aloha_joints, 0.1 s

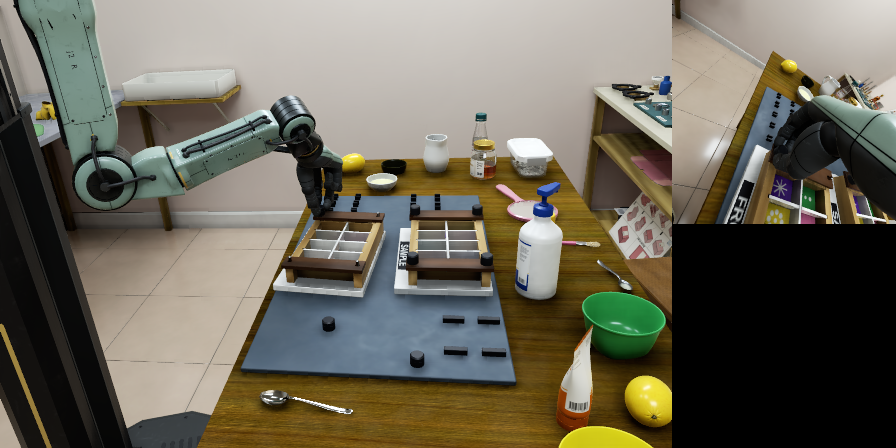R joints -9 -8 112 28 -79 -48, 450 165 88, 0 0 -100, 53 85 0, 11, tips 19 41 148, 31 70 149, 8 72 148, -13 52 67. Torso joints 714. Base. Camera 306 -961 577, 14 89 -43, 98 -19 -7
[-0.155, -0.131, 1.951, 0.482, -1.380, -0.842, 0.10, 0.019, 0.041, 0.148, 0.031, 0.070, 0.149, 0.008, 0.072, 0.148, -0.013, 0.052, 0.067, 0.714, 0.000, 0.000, 0.000]

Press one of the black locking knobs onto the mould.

[-0.155, -0.130, 1.963, 0.481, -1.393, -0.835, 0.00, 0.022, 0.064, 0.140, 0.029, 0.060, 0.146, 0.007, 0.062, 0.144, -0.013, 0.052, 0.067, 0.714, 0.000, 0.000, 0.000]
